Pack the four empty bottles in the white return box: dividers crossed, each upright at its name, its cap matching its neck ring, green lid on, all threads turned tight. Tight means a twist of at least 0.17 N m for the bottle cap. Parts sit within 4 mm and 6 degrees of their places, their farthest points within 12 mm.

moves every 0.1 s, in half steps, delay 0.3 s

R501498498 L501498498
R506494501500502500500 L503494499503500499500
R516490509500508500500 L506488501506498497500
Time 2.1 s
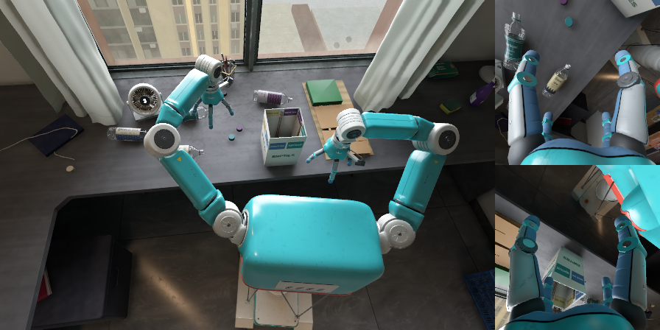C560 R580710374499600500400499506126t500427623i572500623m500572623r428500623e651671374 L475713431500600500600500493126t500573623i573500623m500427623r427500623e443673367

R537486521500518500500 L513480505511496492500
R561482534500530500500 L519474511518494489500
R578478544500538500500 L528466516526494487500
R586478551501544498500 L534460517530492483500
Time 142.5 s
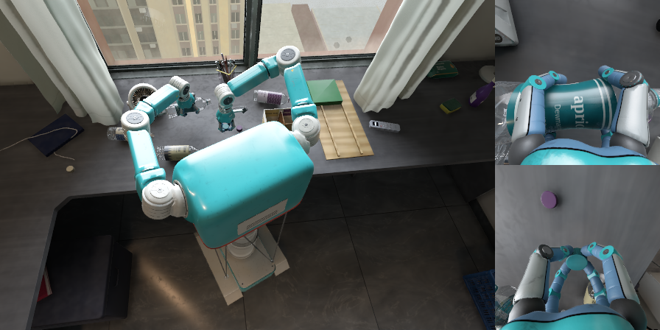C560 R484764453500600500447500415024t500483622i516500622m500520623r480500623e549688476 L438768484506595530543471585066t500547622i530500622m500467622r456500623e405704403

R454414476500440500500t499522486m497468478e459462479 L508472457525494456500i489503496m495512497r522503495e434526430
R454416476500440500500t499522486m497468478 L507476458523496455500i489503497m495511497r522503495
R456418475500438500500t499522486m497468478 L508476457524498454500i489503497m495511497r522503495
R456422475501438498500t499522486m497468478 L508480457522498453500i490503497m495511497r522503495
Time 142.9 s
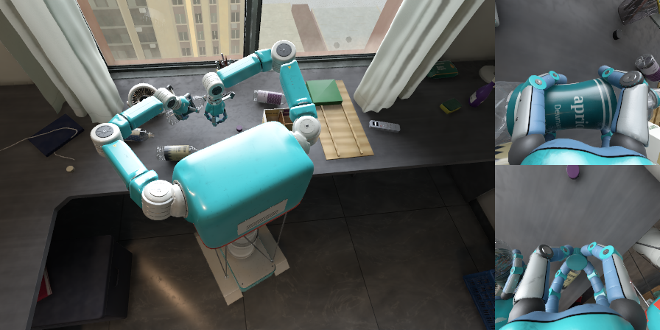C560 R474745448500600500490500400024t500483622i516500622m500520623r480500623e541680473 L440760475532581550524442578066t500547622i529500621m500467622r456500623e384707388

R455424477500440500500t499522486m497468478r534500475 L510478458521498454500i490503497m495511497r522503495
R456428475500440500500t499522486m497468478 L511480456521500454500i490503497m495510497r522503495
R458432476500438500500t499522486m497468478e457476467 L511480456520502452500i490503497m494510498r522503495
R456438475500438500500t499522486m497468478 L510482453518502452500i490504497m494510498r522504495
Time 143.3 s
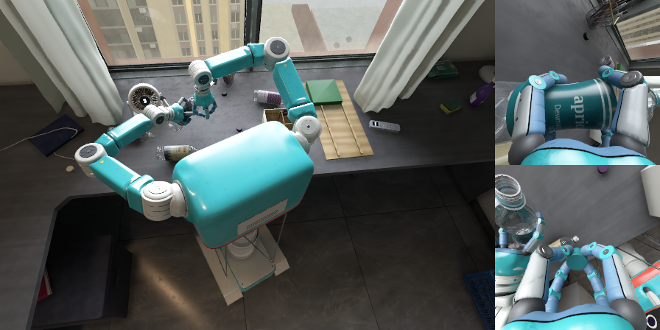C560 R464727443500600500535500407024t500483622i516500622m500520623r480500623e532673468 L442755466554556563499426567066t500547622i529500621m500468621r456500623e374715373

R456442475500438500500t499522486m496468478 L512482450518504452500i491504497m494510498r522504495
R458454476500440500500t499522486m496468478 L512480450518506455500i491504498m494510498r522504495
R462470478500444500500t499522486m496468478 L511482451516506459500i491504498m494510498r522504495
R469484482500452500500t499522486i471500482m496468478 L510484458514506467500i491504498m494510498r522504495
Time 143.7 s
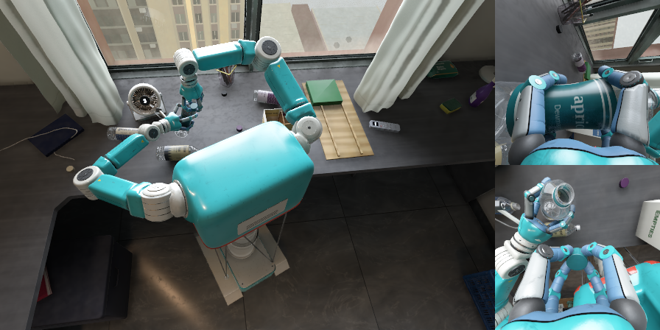C560 R454713438500600500573500432024t500483622i517500622m500520623r480500623e522669461 L445750457569525568472423557066t500547622i529500621m500468621r456500623e372732358

R479496488502466501500t499522486m496468478 L508488470510504478500i491504498m494509498r522504495
R490502494502482501500t499522486m496468478 L505492482505502487500i491504498m493509498r522504495
Rt499522486m496468478 Li492504498m493509498r522504495
R499500497t499522486i471500481m496468478 L502496497i492504498m493509498r522504495
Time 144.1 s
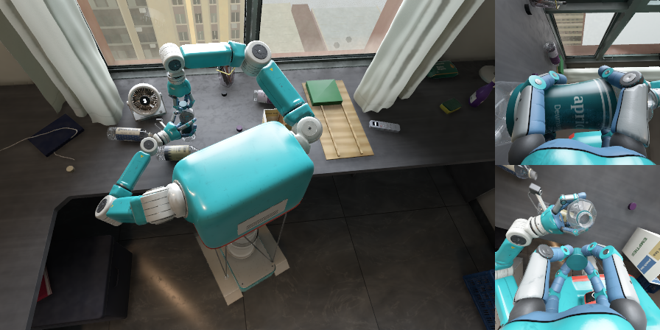C560 R445706433500600500595500467024t500483622i517500622m500520623r480500623e513668454 L447746446575495566451428549066t500547622i530500622m500467621r456500623e384758343

Rt499522486m496468478 Li492504498m493509498r522504495
R501498498t499522486m496468478 Li492505498m493509498r522505495
R503500504500500504500t499522486m496468478 Li492505498m493508498r522505495
R504504514500500512500t499522486m496468478e525500521 Li493505498m493508499r522505495
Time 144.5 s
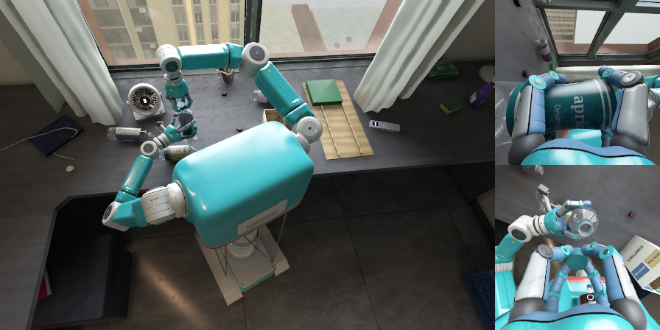C560 R444707433500600500597500475024t500483622i517500623m500520623r480500623e512669453 L447745444575489565447430548066t500547622i530500622m500467621r456500623e387761341

R506510526502500522500t499522486m496468478 Li493505498m492508499r522505495
R507516536502500529500t499522486m496468478 Li493505498m492508499r522505495
R507520532501500526500t499522486m496468478 Lt499485498i493505498m492509498r522505495
R505520519502500517500t499522486m496468478 Lt499485498i493505498m492508498r522505495
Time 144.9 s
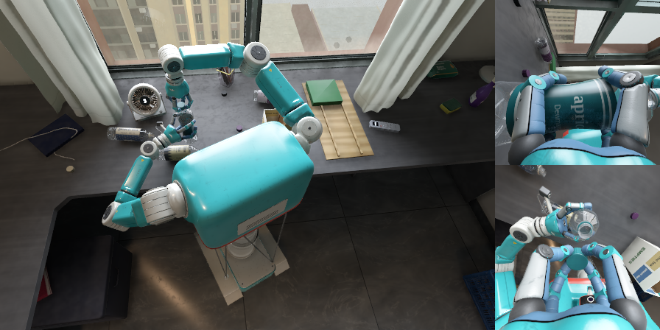C560 R444707434496600500597504475024t500483622i517500623m500520623r480500623e514669455 L447745444575489565447430548066t500547622i530500622m500467622r456500623e387761341

R503518506t499522486m496468478 Lt499485498i493505498m492508498r522505494
R503514499t499522486m496468478 Li493505499m492508499r522505495
R500506500t499522486m496468478 Li493505499m492508499r522505495
R498502499t499522486m496468478 Lt499485499i493506499m492508499r522505495
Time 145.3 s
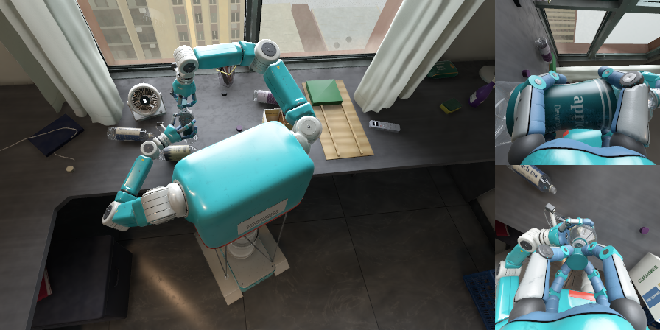C560 R445712441478598502595521475024t500483622i517500623m500520623r480500623e523673463 L447745444575489565447430548066t500547622i530500622m500467622r456500623e387761341

R497500498t499522486m496468478 Li493506498m492508498r522505495
R494500499t499522486m496468478 Li493506498m492508498r522506495
R493498496t499522486i471500482m496468478 Lt499485498i493506498m492508498r522506495
R495498493500500496500t499522486m496468478 Lt499485498i493506498m492508498r522506495
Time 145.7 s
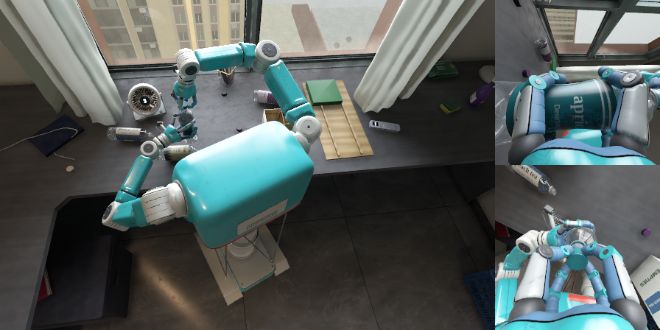C560 R445714441478598502594522475024t500483622i517500623m500520623r480500623e524674464 L447745444575489565447430548067t500547622i530500622m500467622r456500622e387761341

R496498495499500490500t499522486m496468478 Lt499485498i493506498m492508498r522506495
R497498505498498487500t499522486m496468478 Lt499485499i493506499m492508499r522506495
R499500506499498486500t499522486i471500481m496468478 Lt499485499i493506499m492508499r522506495
R497500496500500484500t499522486m496468478 Lt499485499i493506499m492508499r522506495
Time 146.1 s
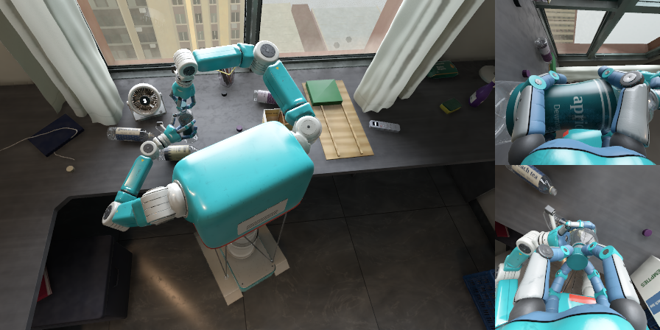C560 R443715441479598502595520475024t500483622i517500623m500520623r480500622e522674463 L447745444575489565447430548066t500546622i530500622m500467622r456500622e387761340

R496498491499500481500t499522486m496468478 Li493506498m492508498r522506495
R497500496498500478500t499522486m496468478 Li493507498m492508498r522506495
R502502501498500483500t499522486m496468478 Lt499485499i493507498m492508498r522506495
R503504502t499522486m496468478 Li493507498m492507498r522506495
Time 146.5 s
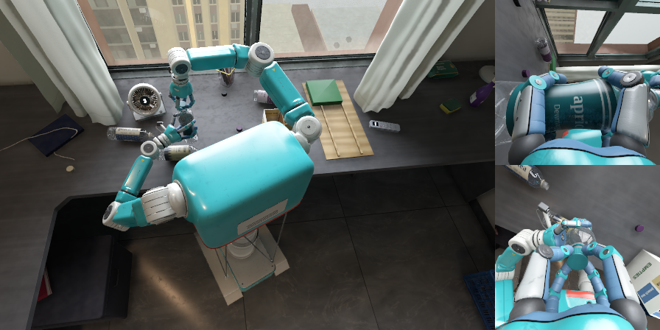C560 R443715441490600501597510476024t500483622i517500623m500520623r481500622e517674460 L447745444575489565447430548067t500547622i530500622m500467622r457500622e387761341

R504504500t499522486m496468478 Li494507498m492507498r522506495
R503502499t499522486m496468478 Li494507499m492507499r522506495
Rt499522486m496468478 Lt499485498i494507498m492507499r522506495
Rt499522486m496468478 Lt499485498i494507498m492507499r522506495
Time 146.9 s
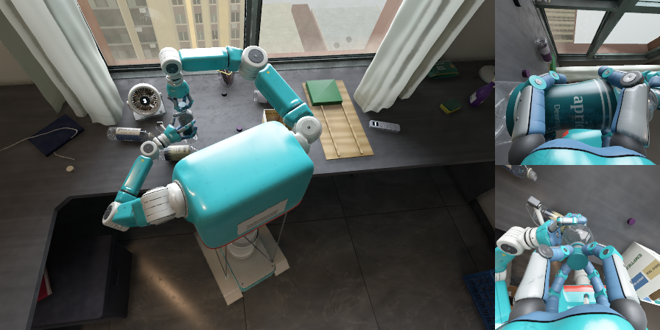C560 R443716441502600499597498476024t500483622i517500623m500520623r481500622e512675456 L447745444575489565447430548066t500547622i530500622m500467622r456500622e387761341

Rt499522486m496468478 Li494507499m492507499r522506495
R501498498501512498500t499522486m496468478 Lt499485499i494507499m492507499r522506495
R503498499501532498500t499522486m496468478 Lt499486499i494507499m492507499r522506495
R503500499502556501500m496468478 Lt499486499i494507499m492507499r522506495
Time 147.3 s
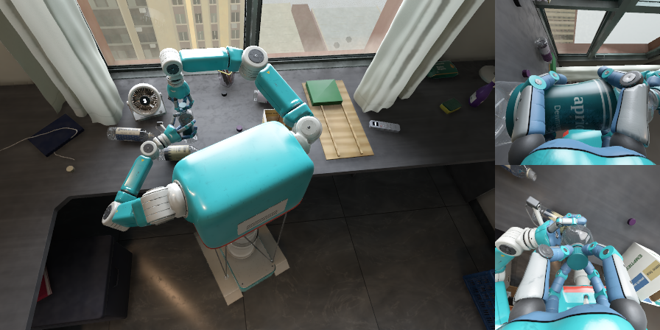C560 R443717441501600499597498476024t500483622i517500623m500520623r481500622e512675456 L447745444575489565447430548065t500546622i529500621m500467622r456500622e387761341

R503500499502576501500m496468478r533500477 Li494507499m492507499r522506495
R504500497503588499500m496468478 Lt499485498i494507498m492507498r522506495
R504500497503592499500m496468478 Lt499485498i494507498m492507498r522506495
R504500497502594501500m496468478 Li494507499m492507499r522506495
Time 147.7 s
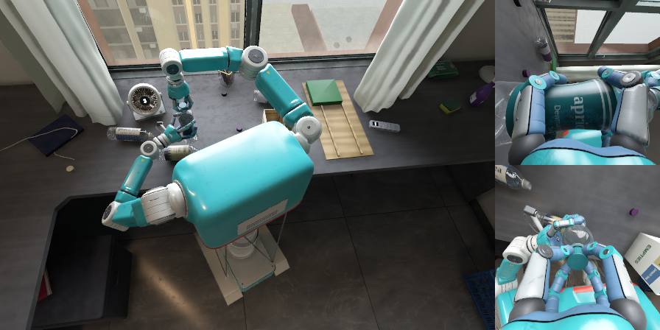C560 R443717441502600500589498454024t500483622i517500623m500520623r481500622e512675456 L447745444575489565448430548066t500546622i530500622m500467622r456500622e387761341

R504500497502594501500m496468478 Lt499486499i494507499m492506499r522506495
R502500497503594499500m496468478 Lt499486499i494507499m492506499r522506495
R502498497503594499500m496468478 Lt499486499i494507499m492507499r522506495
R502498497503592499500m496468478 Li494507499m492507499r522506495
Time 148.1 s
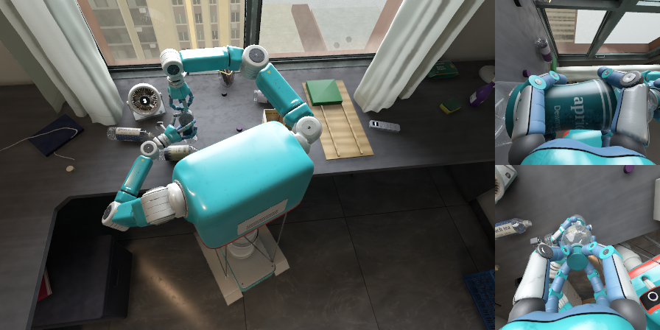C560 R444717441502600499541499409024t500483622i517500623m500520623r481500622e513674456 L447745444575489565448430548065t500546622i530500622m500468621r456500622e387761341

R504500497502592501500t499522486i470500480m496468478 Li494507499m492507499r522506495
R502500497502594501500t499522486m496468478 Lt499485498i494507498m492507499r522506495
R502500497503594499500m496468478 Lt499485498i493507498m492507498r522506495
R500500496503592499500m496468478 Lt499485498i493507498m492507498r522506495
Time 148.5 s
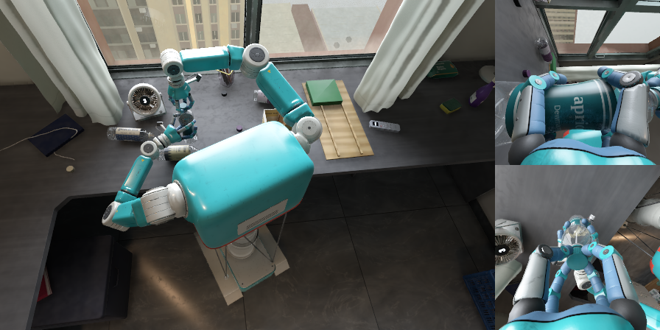C560 R444717441502600500472500404024t500483622i517500623m500520623r481500622e513672456 L447745444575489565448430548065t500546622i530500622m500468622r456500622e387761341

R500500496503592499500m496468478 Lt499486499i494507499m492507499r522506495
R502500497503594499500m496468478 Lt499486499i494507499m492506499r522506495
R500498496502594501500m496468478 Lt499486499i494507499m492506499r522506495
R499500497502592501500t499522487m496468478 Li494507499m492507499r522506495
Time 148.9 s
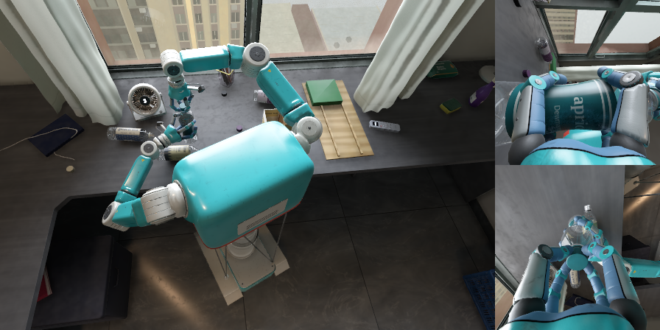C560 R444717441502600500417501444024t500483622i517500623m500520623r481500622e514670455 L447745444575489565448430548065t500546622i530500622m500468622r456500622e387761341

R499500497503592499500t499522487m496468478 Lt499486498i493507498m492507498r522506495
R499500497503594499500t499522487m496468478 Lt499486498i493507498m492507498r522506495
R499498497503594499500t499522486m496468478 Lt499486498i493507498m492507498r522506495
R501498498503594499500t499522486m496468478 Lt499486499i494507499m492506499r522506495
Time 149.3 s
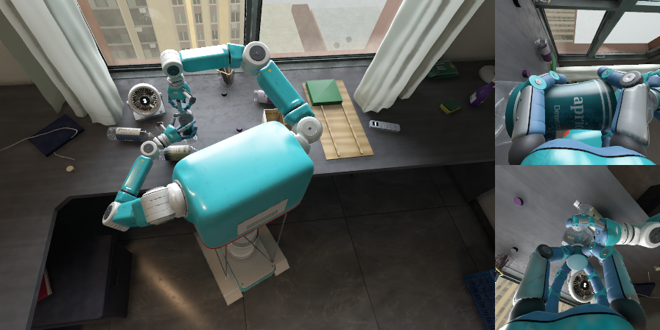C560 R443717440502600499401502510024t500483622i517500623m500520623r481500622e514669454 L447745444575489565448429548065t500546622i530500622m500468622r456500622e387762340

R501500498504592500500t499522486m496468478 Lt499486499i494507499m492506499r522506495
R500500500503592502500t499522486m496468478 Lt499486499i494507499m492506499r522506495
R498498499502592501500t499522486m496468478 Lt499486499i494507498m492506499r522506495
R500500500503594499500t499522486m496468478 Lt499486499i494507498m492507499r522506495
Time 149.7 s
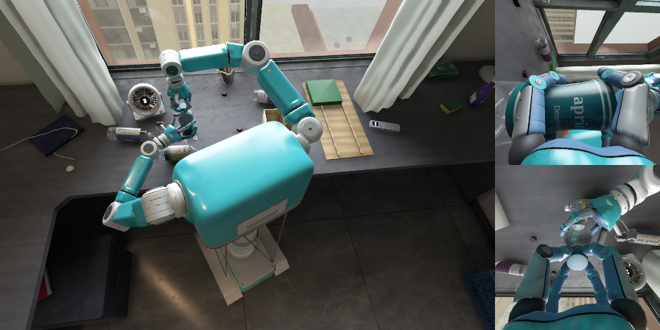C560 R443717440502600499430502572024t500483622i517500623m500520623r481500622e513667453 L447745444575489565447430548065t500546622i530500622m500468621r456500622e387762340

R500500500503594499500t499522487m496468478 Li494507498m492506499r522506495
R500498500502594501500t499522487m496468478 Lt499486499i494507499m492507499r522506495
R500498500502594501500t499522487m496468478 Lt499486499i494507499m492507499r522506495
R502500501503590499500t499522487m496468478 Lt499486499i494507499m492507499r522506495
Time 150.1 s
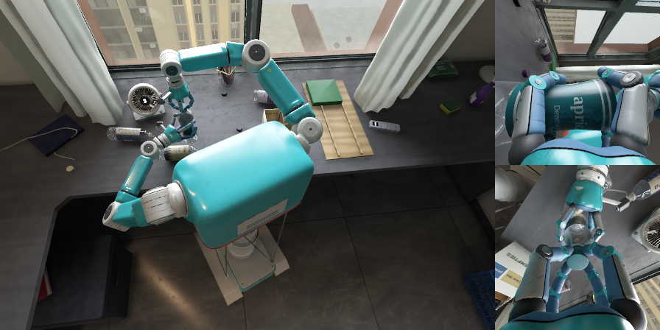C560 R443718441502600500493501600024t500483622i517500623m500520623r481500622e513664452 L447745444575489565447430548065t500546622i530500622m500468622r457500622e387762341

R501500498503576499500t499522487m496468478 Lt499485499i494507499m492507499r522506495
R501498498503560499500t499522487m496468478 Lt499485498i494507498m492507498r522506495
R503498499502534501500t499522487m496468478 Lt499485498i494507498m492507498r522506495
R501498498500512500500t499522487m496468478r532500477 Lt499486498i494507498m492507498r522506495
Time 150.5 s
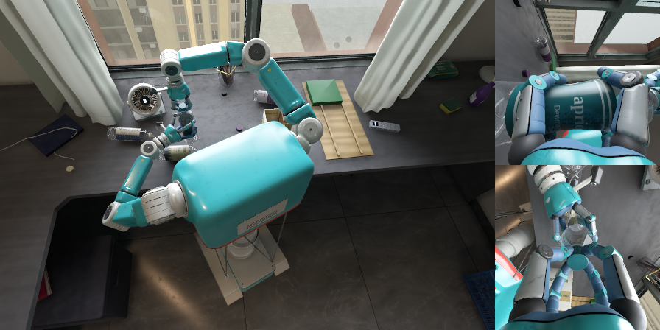C560 R443718441502600499558500582024t500483622i517500623m500520623r481500622e514662450 L447745444575489565447430548065t500546622i530500622m500468622r457500622e387762341

Rt499522487m496468478 Lt499486499i494507499m492506499r522506495
Rt499522487m496468478 Lt499486499i494507499m492506499r522506495
Rt499518490i475500485m498473484r527500483 Lt499486499i494507499m492506499r522506495
Rt500507497i490500496m499489495r512500495 Lt499486499i494507499m492506499r522506495
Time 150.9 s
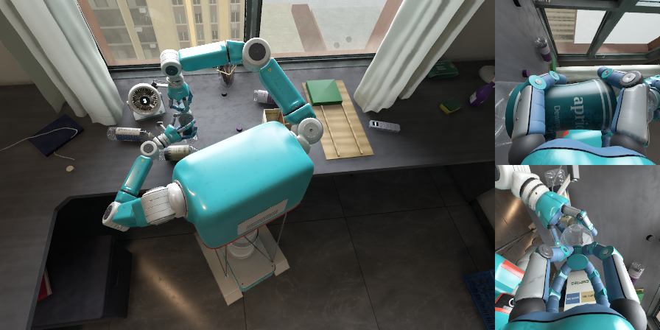C560 R443718441502600500579499562024t500483622i517500623m500520623r481500622e514661449 L447745444575489565447430548065t500546622i529500621m500468621r456500622e387761341

Rt500499500i501500500m500501500r499500500 Lt499486499i494507499m492506499r522506495
Rt500498500i502500500m500502500r499500500 Lt499486498i494507498m492506499r522506495
Rt500497500i503500500m500502500r498500500 Lt499486498i494507498m492506499r522506495
Rt500496500i503500500m500503500r497500500 Lt499486498i494507498m492506499r522506495
Rt500494500i508500500m500505500r494500500 Lt499486499i494507499m492507499r522506495
Ri506500500m500504500r495500500 Lt499486499i494507499m492507499r522506495
Rr498500500 Lt499486499i494507499m492507499r522506495
